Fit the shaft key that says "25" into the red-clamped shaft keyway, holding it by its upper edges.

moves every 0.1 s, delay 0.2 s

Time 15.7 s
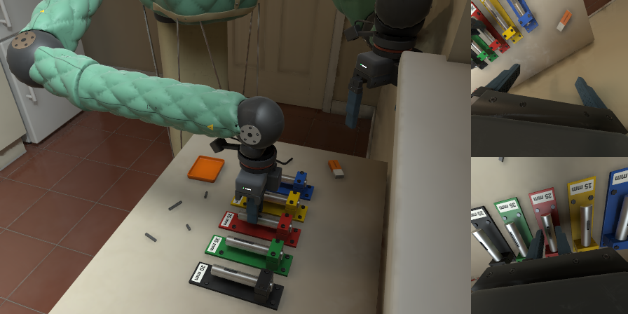C536 R509641392500600500533500594023e395578449 L566597413500600500590500543110e601590525

R500490502
R501485502
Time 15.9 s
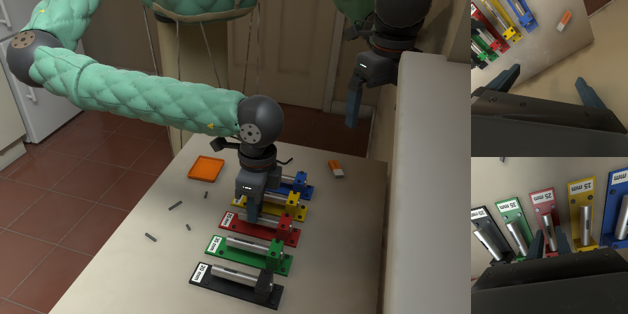C536 R509640392500600500533500594023e395578449 L566596413500600500590500543110e601590525

R501477501
R501470501
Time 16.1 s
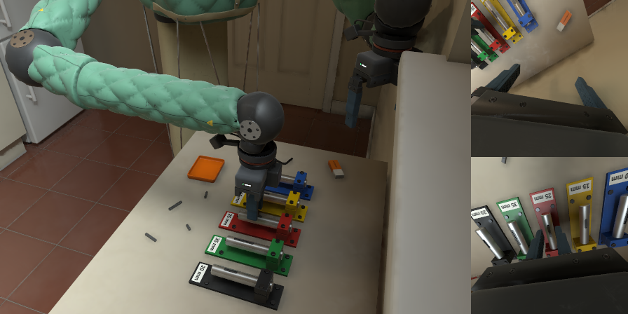C536 R509638392500600500533500594023e394577448 L566597413500600500590500543110e601590525

R500464501
R500461501
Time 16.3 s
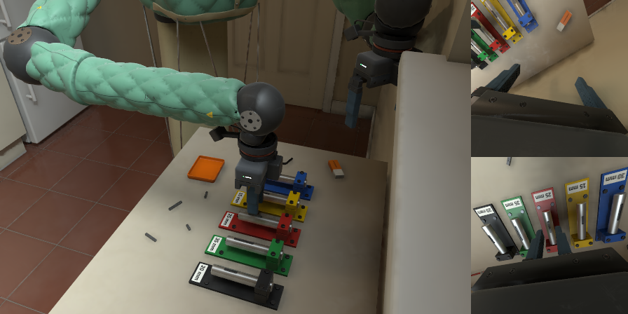C536 R509631392500600500533500594023e394575447 L566597413500600500590500543110e601590525

R501464502
R501472502
